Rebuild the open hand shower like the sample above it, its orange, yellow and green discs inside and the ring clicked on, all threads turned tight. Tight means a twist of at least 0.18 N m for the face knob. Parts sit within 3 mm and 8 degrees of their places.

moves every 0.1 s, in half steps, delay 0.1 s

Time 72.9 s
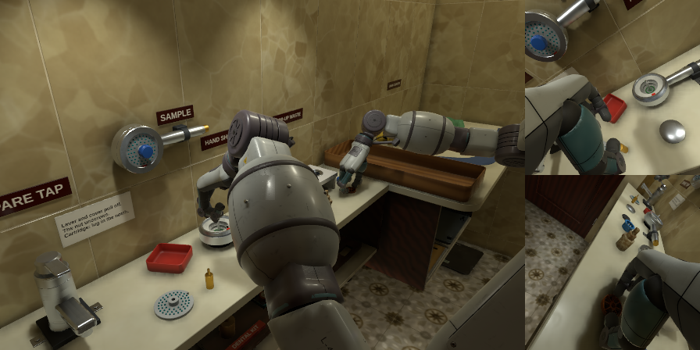C523 R574637529493599508427500432017t525531633i526584635m509554584e698591508 L476599411500600500581500441019t524470633i525414636m508446593e526589294

R500486500
R498474496t500506498i501494498m500500497
R495462489m500500497
R485450474
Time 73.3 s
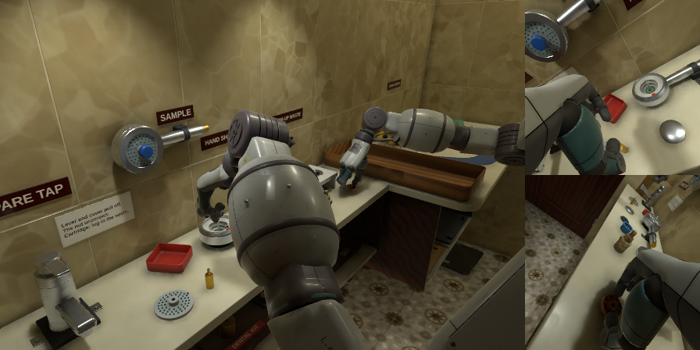C523 R574634529493599508427500432018t525531633i526584635m509555582e698590509 L476599411500600500581500441019t524470633i525414636m508446593e526589294

R473446457
R454444442
R437446438
R420452443
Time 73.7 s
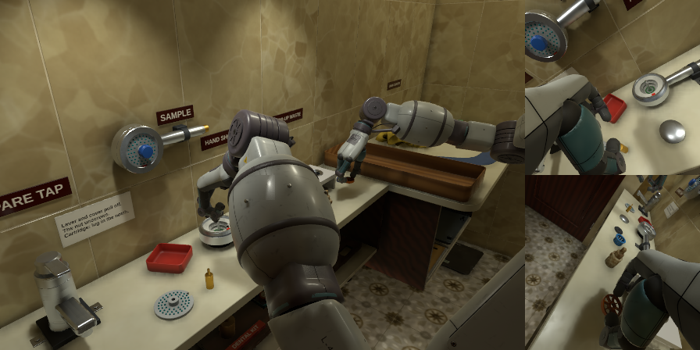C523 R569623522493599508427500432018t525531633i526584635m509555580e695589511 L476599411500600500581500441019t524470633i525414636m508446593e526589294

R409458447
R403464453500502500500
R400468456500506500500
R400472460500510502500
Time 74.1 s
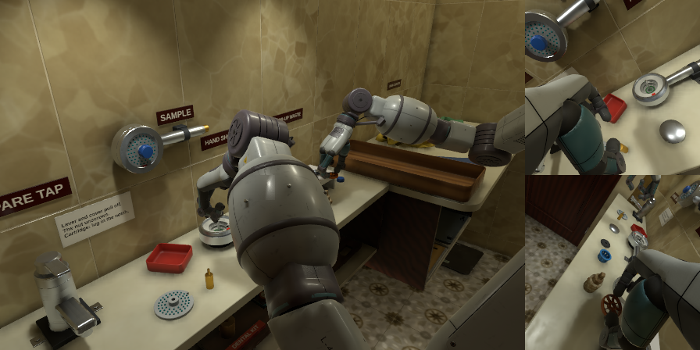C523 R551614511493599508427500432018t525531633i526584635m509555580e676591511 L476599411500600499581500441019t524470633i525414636m508446593e526589294

R400474458500514502500
R400476456500516502500
R399478454500518502500
R399484450500520502500 L500500500
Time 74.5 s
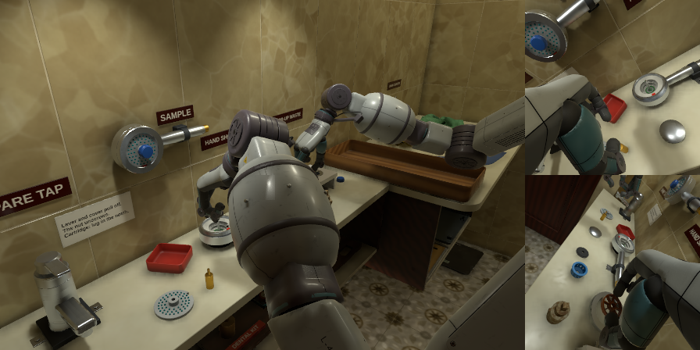C523 R530609503494600508421500439018t525531633i526584635m509555580e656591509 L476599411500600499581500441019t524470633i525414636m508446593e526589294

R401488446502522502500
R404494441502524502500
R407498437502524502500
R409504433502524502500
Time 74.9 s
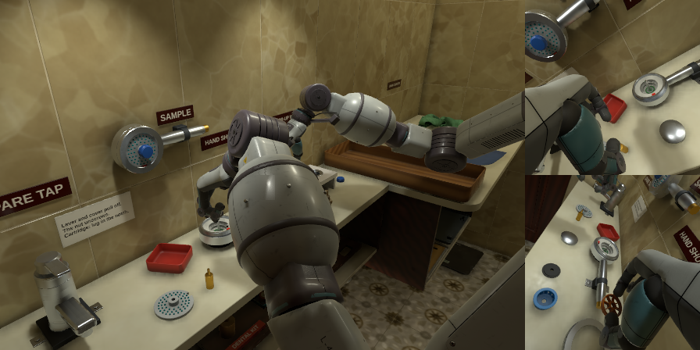C523 R510606492496600509413500451018t525531633i526584635m509555580e638591502 L476599411500600499581500441019t524470633i525414636m508446593e526589294

R413508430502522502500
R416512426500522502500
R418516424500522502500
R422520423502522502500
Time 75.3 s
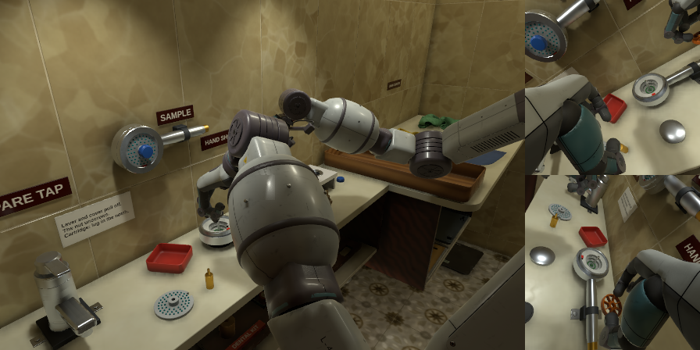C523 R492607479497600509406501466018t525531633i526584635m509555580e621592493 L476599411500600499581500441019t524470633i525414636m508446593e526589294

R424520423502520502500
R432520430502516502500
R439522439500514502500
R451522450500510502500
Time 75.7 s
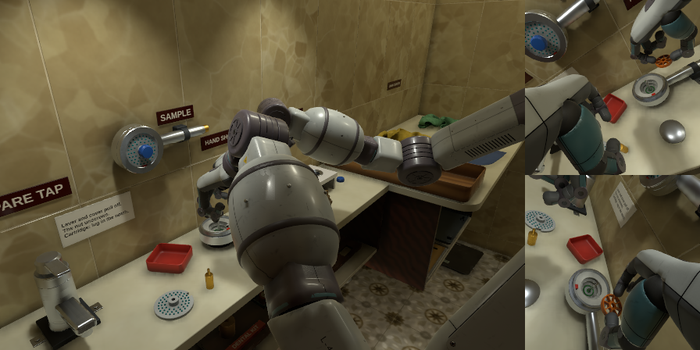C523 R476611463499599510402501479018t525531633i526584635m509555580e607592480 L476599411500600499581500441019t524470633i525414636m508446593e526589294

R462522459500508502500
R477522475502506502500
R487522488
R496514498
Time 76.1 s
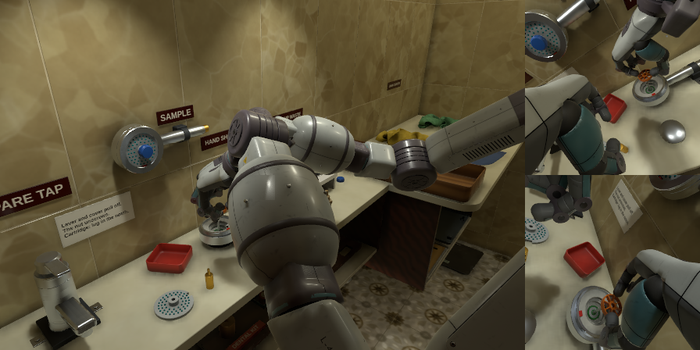C523 R468615455499599510401501486018t525531633i526584635m509555580e601591473 L476599411500600500581500441019t524470633i525414636m508446593e526589294

R500506500
hold
hold
R500506502
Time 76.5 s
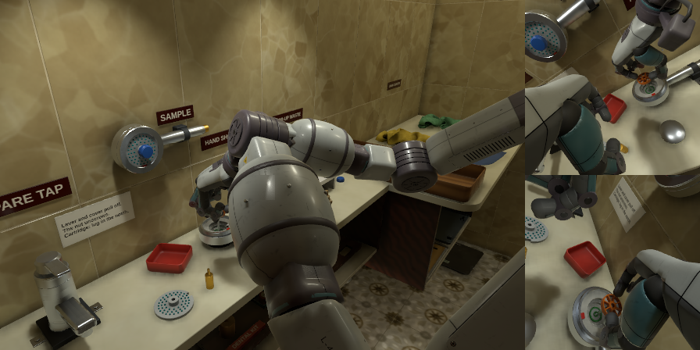C523 R467617455498599511401500486018t525531633i526584635m509555580e601592472 L476599411500600500581500441019t524470633i525414636m508446593e526589294

R498510502
R498510502
R498508500
R500508500
